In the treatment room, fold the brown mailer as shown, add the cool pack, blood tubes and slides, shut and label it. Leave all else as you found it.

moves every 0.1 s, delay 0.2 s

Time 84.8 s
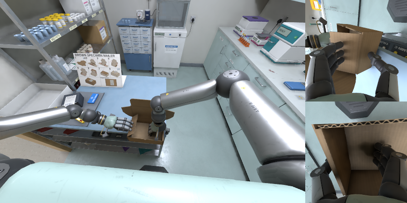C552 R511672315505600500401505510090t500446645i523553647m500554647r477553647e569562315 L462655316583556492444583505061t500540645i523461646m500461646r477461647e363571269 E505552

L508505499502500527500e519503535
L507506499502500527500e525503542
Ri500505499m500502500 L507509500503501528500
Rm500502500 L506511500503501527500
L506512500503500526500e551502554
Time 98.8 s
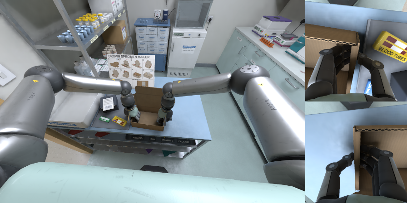C552 R521668335500600499400500508003t500490644i523514642m500511647r477510647e579556312 L465671339500600500400500508003t500502643i523483645m500481645r477480645e407559316 E505552

Rt500499500i500501500m500499500r500499500 L500500499t500501500i500500501m500500501r500500501
Rm500501500r500501500 Li500499500m500499500r500499500
R500499499i500501500 L500499499r500499500
Rt500500499i500501500m500501499r500501499 L500498499t500500499i500499499m500499499
R501498499t500499499i500502500m500501499r500502499 L501497499t500501500i500499500m500499500r500499500
R501495499t500494500i500506501m500506500r500506500 L501495499t500506500i500495500m500494500r500494500
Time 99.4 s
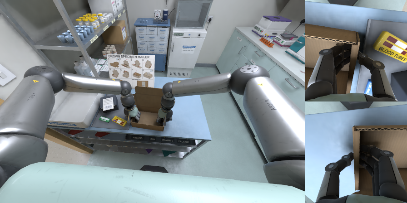C552 R521668335500600499400500508007t500488645i523515642m500513647r477511647e579556312 L465671339500600500400500508007t500505643i523481646m500479646r477478646e406559316 E505552

R501489498t500487500i500513503m500511500r500513500 L500489498t500517501i500490501m500491501r500490501
R500475496t500484500i500517503m500512500r500513500 L500474497t500526501i500487501m500487501r500488501
R501462495500500501500t500485500i500518503m500512500r500513500 L499459495t500524501i500486501m500487501r500487501
R506456496502502506500t500487501i500516502m500511500r500511500 L494452494t500519501i500486500m500486500r500487500
R512457498504504513500t500488500i500515501m500511500r500512500e550480482 L485454493t500515500i500487500m500487500r500487500e481473489
